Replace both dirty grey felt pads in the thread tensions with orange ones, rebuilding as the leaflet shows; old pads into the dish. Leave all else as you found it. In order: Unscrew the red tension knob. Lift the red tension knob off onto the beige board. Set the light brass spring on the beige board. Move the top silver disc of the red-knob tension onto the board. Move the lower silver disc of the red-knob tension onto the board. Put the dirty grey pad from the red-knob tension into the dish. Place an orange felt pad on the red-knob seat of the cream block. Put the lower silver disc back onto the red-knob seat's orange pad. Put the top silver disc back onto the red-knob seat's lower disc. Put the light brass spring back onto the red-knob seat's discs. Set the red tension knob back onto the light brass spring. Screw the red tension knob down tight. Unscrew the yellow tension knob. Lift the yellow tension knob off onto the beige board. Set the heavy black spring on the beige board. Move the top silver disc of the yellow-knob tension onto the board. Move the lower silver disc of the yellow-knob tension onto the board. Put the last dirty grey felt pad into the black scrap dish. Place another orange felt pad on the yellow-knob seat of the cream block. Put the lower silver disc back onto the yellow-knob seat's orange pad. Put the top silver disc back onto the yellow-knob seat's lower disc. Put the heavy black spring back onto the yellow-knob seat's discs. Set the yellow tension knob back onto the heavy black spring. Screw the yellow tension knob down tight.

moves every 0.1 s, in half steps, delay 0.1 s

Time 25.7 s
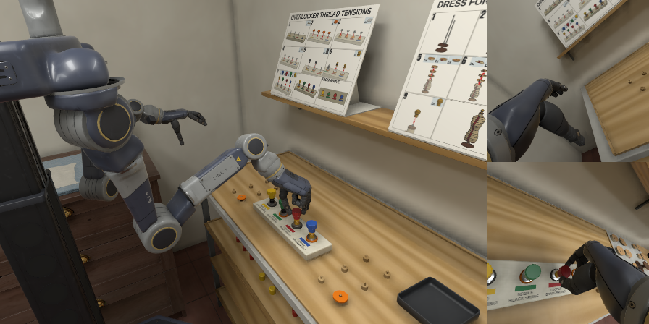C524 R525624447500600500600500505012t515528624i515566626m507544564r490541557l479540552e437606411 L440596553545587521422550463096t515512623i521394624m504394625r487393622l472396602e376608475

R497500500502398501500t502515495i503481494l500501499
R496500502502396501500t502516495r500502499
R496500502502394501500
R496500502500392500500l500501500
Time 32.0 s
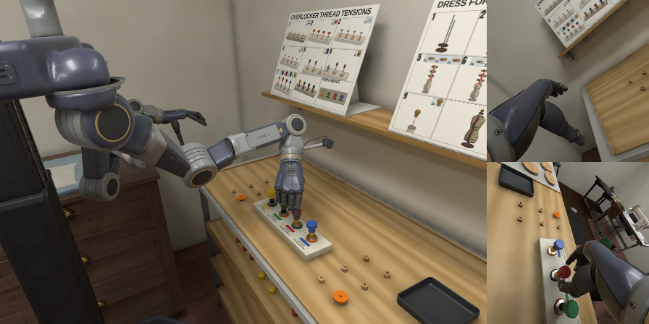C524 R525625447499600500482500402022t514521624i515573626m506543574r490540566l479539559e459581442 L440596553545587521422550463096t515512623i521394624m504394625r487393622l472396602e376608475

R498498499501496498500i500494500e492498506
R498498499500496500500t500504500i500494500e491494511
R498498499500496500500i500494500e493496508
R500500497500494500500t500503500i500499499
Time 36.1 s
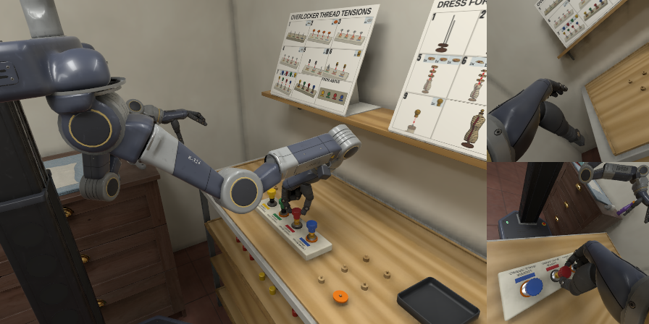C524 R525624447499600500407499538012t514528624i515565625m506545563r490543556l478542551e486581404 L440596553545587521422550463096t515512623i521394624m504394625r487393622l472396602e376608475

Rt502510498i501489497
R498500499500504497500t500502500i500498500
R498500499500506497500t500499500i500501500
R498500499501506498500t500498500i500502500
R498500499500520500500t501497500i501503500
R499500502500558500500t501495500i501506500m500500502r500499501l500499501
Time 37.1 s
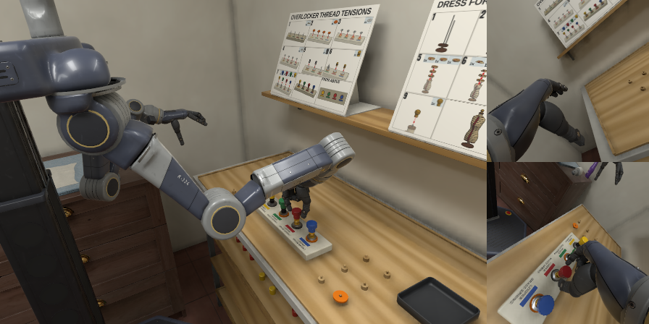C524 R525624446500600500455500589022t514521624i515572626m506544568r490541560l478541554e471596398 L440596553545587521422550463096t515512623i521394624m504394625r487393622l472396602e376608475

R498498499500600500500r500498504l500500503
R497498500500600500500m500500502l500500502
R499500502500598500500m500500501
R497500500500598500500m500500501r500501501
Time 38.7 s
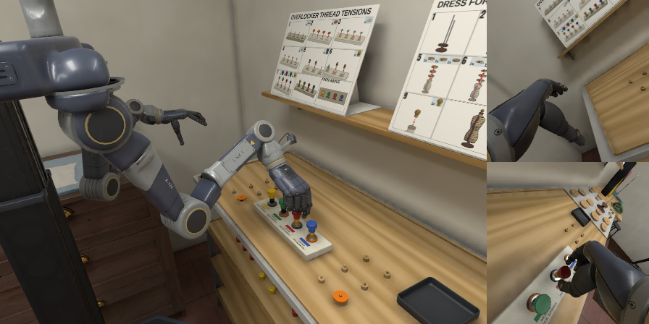C524 R525625446500600501558500419022t515521624i515573626m506543574r490540566l479539560e456600416 L440596553545587521422550463096t515512623i521394624m504394625r487393622l472396602e376608475

R500496497499560502500e496460581
R497500500500554500500e492454580
R496500502500554500500e500446571
R497500500500556500500e512440563
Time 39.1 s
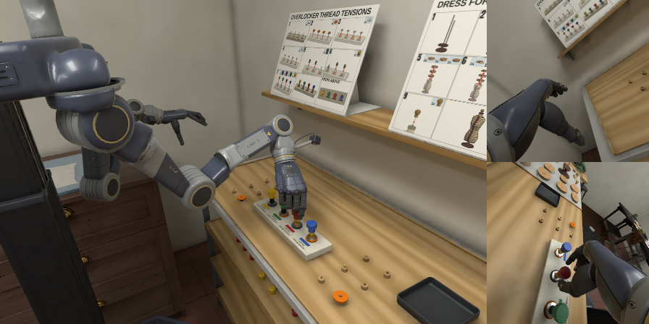C524 R525624446500600500506500400022t515521624i515573626m506543574r490540566l479539560e457587436 L440596553545587521422550463096t515512623i521394624m504394625r487393622l472396602e376608475

R498500499499542502500e513452543
hold
R497498497500504500500
hold
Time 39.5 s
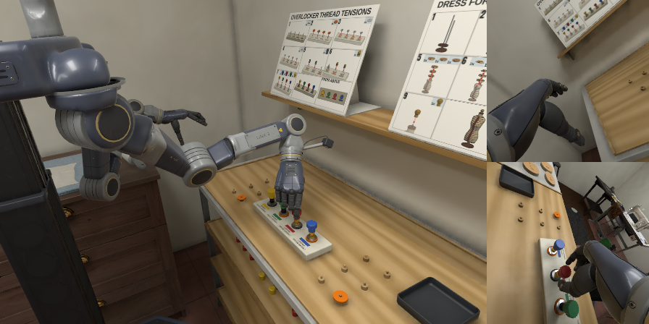C524 R525624447500600500482500402022t515521624i515573626m506543574r490540566l479539560e459581442 L440596553545587521422550463096t515512623i521394624m504394625r487393622l472396602e376608475

Rt501501500i500498500
R500500497500498500500t501505500i500494500
R500500497500496500500
R500498497500494500500t500504500i500494500e493496508
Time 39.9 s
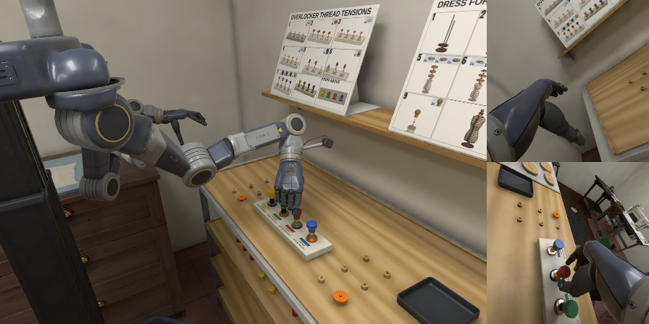C524 R525624447500600500482500402018t515524624i515569626m506543574r490540566l479539560e459582442 L440596553545587521422550463096t515512623i521394624m504394625r487393622l472396602e376608475

R498498499t500504500i500494500e491494511
R498498499501496498500t500499500i500494500e495498506
R498498499501496498500t500503499i500495498
R498500499500496500500t500510497i501489496m500500498r500501498l500500498
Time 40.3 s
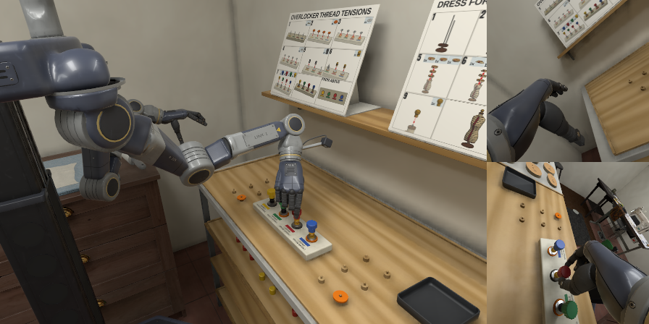C524 R525624447500600500485500401014t515525625i515566626m506543574r490540566l479539560e457581443 L440596553545587521422550463096t515512623i521394624m504394625r487393622l472396602e376608475

R498500499500494500500t501517495i503484494m500500497r500500497
R498498499500488500500t501517496i503483495l500500497
R498498499500476500500m500500497r500500497
R498498499500456500500m500500497r500500497l501500498
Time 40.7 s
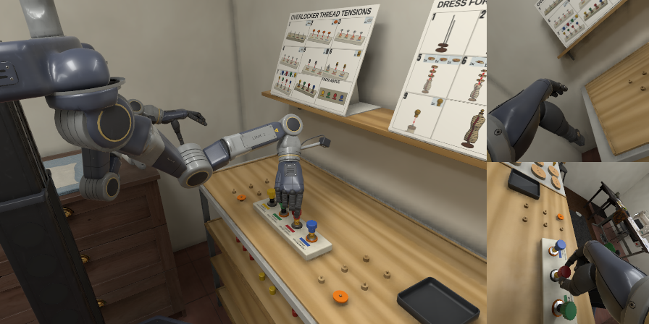C524 R525624447500600500493500400012t516527624i515565625m507544571r490540563l479540557e455584442 L440596553545587521422550463096t515512623i521394624m504394625r487393622l472396602e376608475

R498498499500432500500m500500497r500500497l501501498
R498500499500412500500m500500497r500500497l501501498
R498500499500400500500
R498500499500394500500m500500497r500501497l500500498
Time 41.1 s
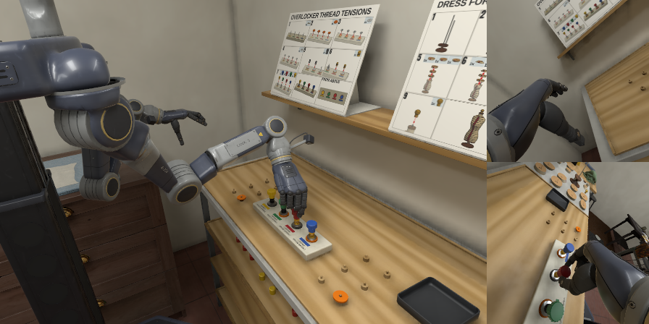C524 R525624446500600500548500412012t516528624i515565626m507544568r490540560l479540554e444596432 L440596553545587521422550463096t515512623i521394624m504394625r487393622l472396602e376608475

R498500499500392500500
R498500499500392500500m500500497l500500498
R498500499502392501500
R498500499502394501500t500514496m500501498r499501499l500501498
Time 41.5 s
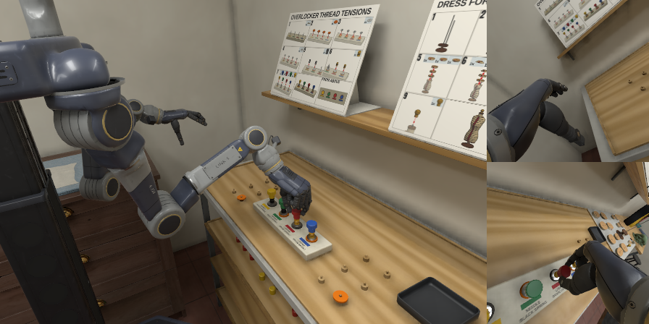C524 R525624446500600500594500466012t516528624i515565626m507544565r491541558l479540553e438604418 L440596553545587521422550463096t515512623i521394624m504394625r487393622l472396602e376608475

R497500497500396500500
R496500499500398500500
R497502497502398501500i503482494r500501499
R497502497503396503500
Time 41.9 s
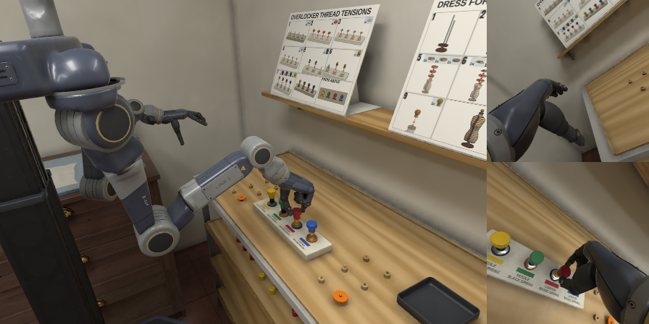C524 R525624447500600499590500544012t516528624i515565626m507545563r490542557l478541551e437607409 L440596553545587521422550463096t515512623i521394624m504394625r487393622l472396602e376608475

R497500497502394501500
R497500497500392503500
R497502497500390503500
R497500497500390503500
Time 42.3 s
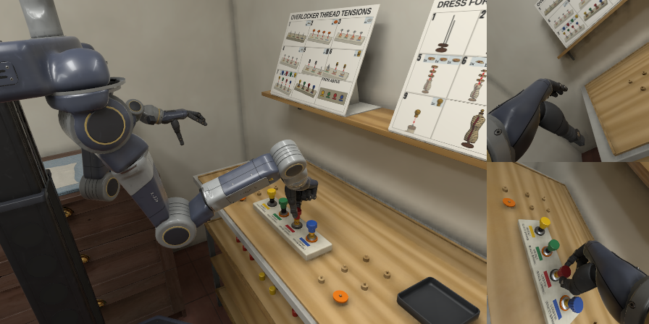C524 R525624447501600499520500598012t515528624i516565626m507545563r490542556l478541551e456601413 L440596553545587521422550463096t515512623i521394624m504394625r487393622l472396602e376608475

R497500497500392503500
R498500496502404501500e574452509
R498500496500428500500
R497500497500446500500e543472484
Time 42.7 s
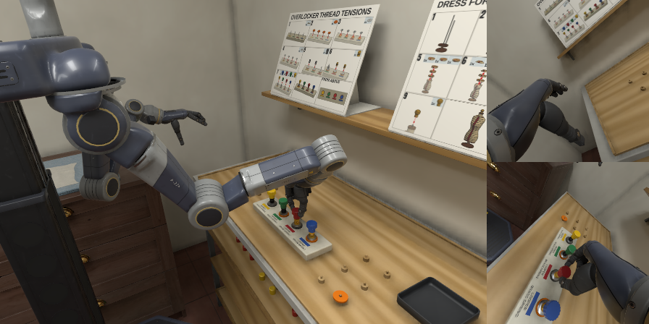C524 R525624447500600500446500584012t515527624i516565625m507545563r490542556l478541551e472591415 L440596553545587521422550463096t515512623i521394624m504394625r487393622l472396602e376608475

R497498497500450500500e545476457
R498500496500450500500t502516496r500501500e550472451
R498500499500446500500e552462458
R498500499500446500500e550454469
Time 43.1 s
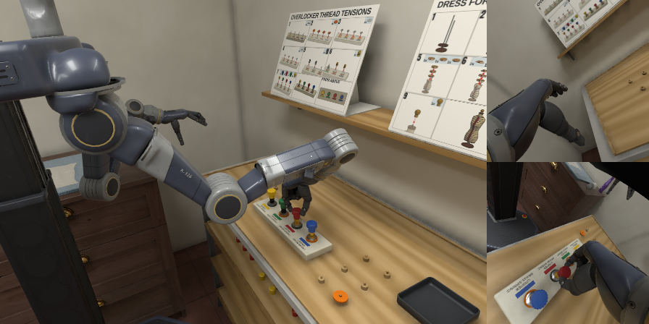C524 R525624447500600500421500561013t514527624i516565625m507545563r490542556l478541551e479587407 L440596553545587521422550463096t515512623i521394624m504394625r487393622l472396602e376608475

R498500496500466500500
hold
hold
Rt504516496
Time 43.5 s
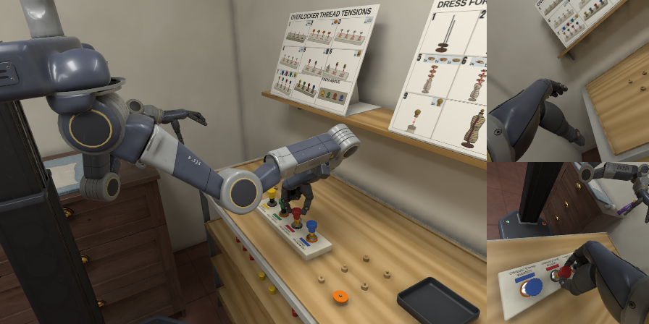C524 R525624447500600500407500538012t514527624i516564625m507545563r490543556l478541551e486581404 L440596553545587521422550463096t515512623i521394624m504394625r487393622l472396602e376608475

R498498499500500500500
hold
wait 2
R498500496501504498500t503513497i501486496
R498500496501506498500t501506499i500494499
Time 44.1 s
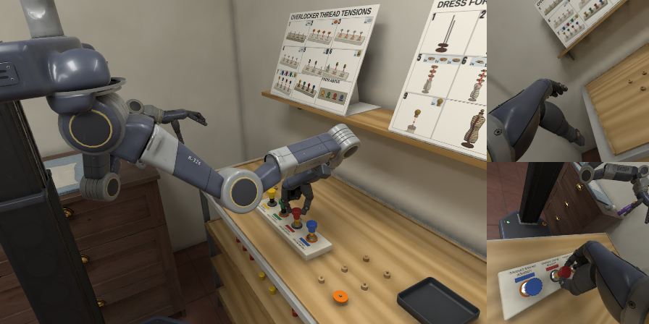C524 R525624447500600500407500538013t515527624i516564625m507545563r490543556l478541551e486581404 L440596553545587521422550463096t515512623i521394624m504394625r487393622l472396602e376608475

R500500497500506500500t500499500i500501500
R498500499500514500500t501498500i501502500
R500500500498548499500t501497500i501502500
R499500502500582497500t501496500i501503500
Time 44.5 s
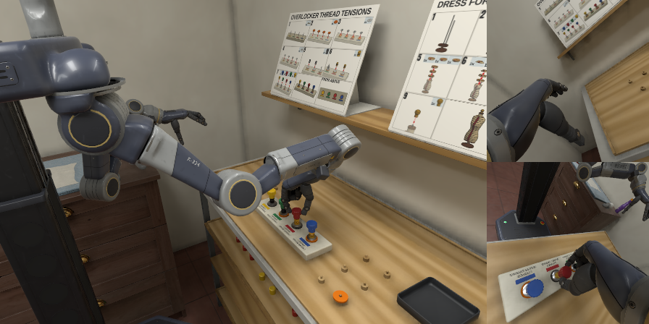C524 R524624446499600500410499543015t514526624i515567626m507545563r490543556l478541551e485582403 L440596553545587521422550463096t515512623i521394624m504394625r487393622l472396602e376608475

R497498500501598498500i500505500m500499504r500498503l500500502
R498498499500600500500m500498507r500497504l500499503
R500498500500600500500t500498500i499503500m500498507r500498506l501498506
R499498502500600500500m499500506l500499504
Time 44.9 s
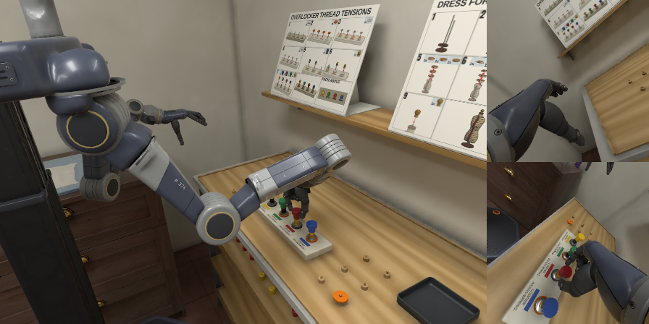C524 R525624446500600499467501594021t515522624i516572626m507543568r490541559l478541553e468598397 L440596553545587521422550463096t515512623i521394624m504394625r487393622l472396602e376608475

R497498500501600498500m499501504
R498500499501600498500m500501503r500500502l500500502
R498500499500600500500r500500502
R497498500500600500500r500500502
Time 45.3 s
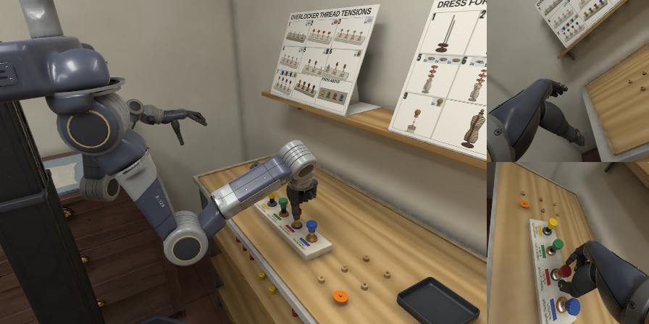C524 R525624446500600500533500594022t514521624i515573626m506543573r490540563l478540557e454605397 L440596553545587521422550463096t515512623i521394624m504394625r487393622l472396602e376608475

R499500502500600500500t501500500m500500501r500500502l500500502
R499500502500598500500
R497500503498598499500
R499500502497600500500l501499501
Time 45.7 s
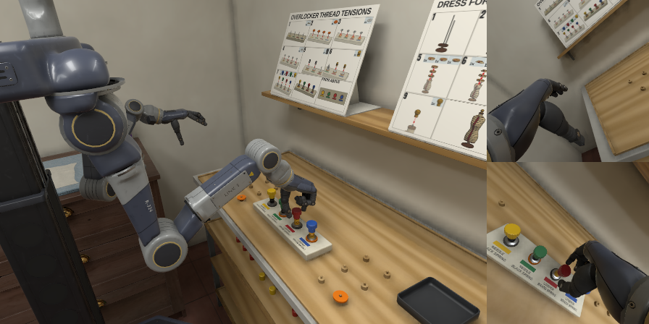C524 R525624446499600501593500536022t515521624i515573626m506543574r490540566l478540559e443608398 L440596553545587521422550463096t515512623i521394624m504394625r487393622l472396602e376608475

R499498502499600502500
R499500502500600500500
R499500502497602500500
R500500500497602500500
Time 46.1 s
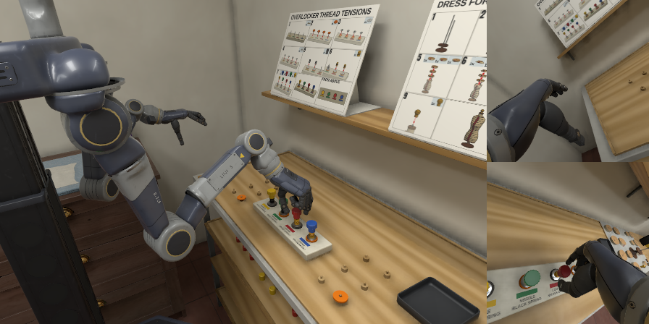C524 R525624446500600501595500470022t515521624i515573626m506543574r490540566l479539560e447606404 L440596553545587521422550463096t515512623i521394624m504394625r487393622l472396602e376608475

R497498500499600502500
R497498500499598502500
R498496499499582502500e528456574
R500496497499564502500e502458581
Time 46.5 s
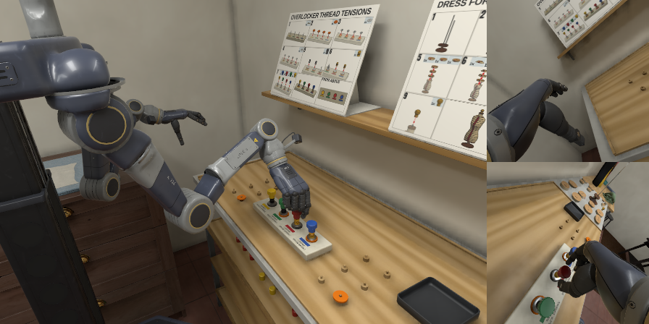C524 R525624446501600500540500409022t515521624i515573626m506543574r490540566l479539560e458596423 L440596553545587521422550463096t515512623i521394624m504394625r487393622l472396602e376608475

R497498500500556500500e492454580
R496500502500554500500e499448575
R498500499500556500500e509440566
R498500499500546500500e514448549
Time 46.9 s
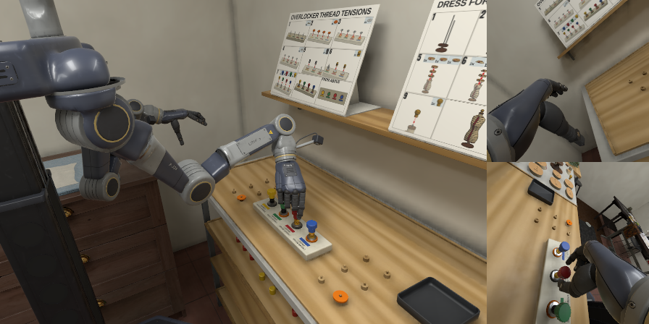C524 R525624446500600500497500400022t515521624i515573626m506543574r490540566l479539560e458585439 L440596553545587521422550463096t515512623i521394624m504394625r487393622l472396602e376608475

R498500499502522501500
R497500497
R497498497500500500500
hold
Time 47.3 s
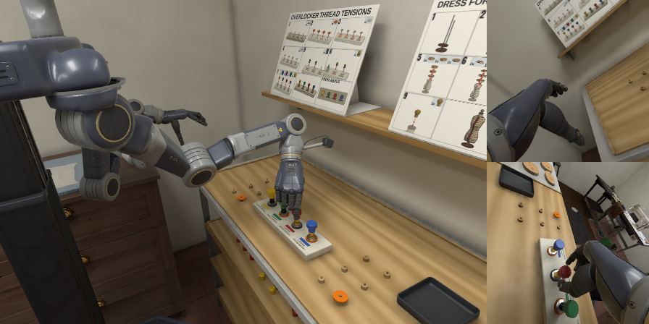C524 R525624447500600500482500402022t515521624i515573626m506543574r490540566l479539560e459582442 L440596553545587521422550463096t515512623i521394624m504394625r487393622l472396602e376608475

Rt500504500i500494499
R500500497500498500500
R500500497500496500500t500504500i500494500e496496507
R500498497500494500500t500504500i500496500e491494511
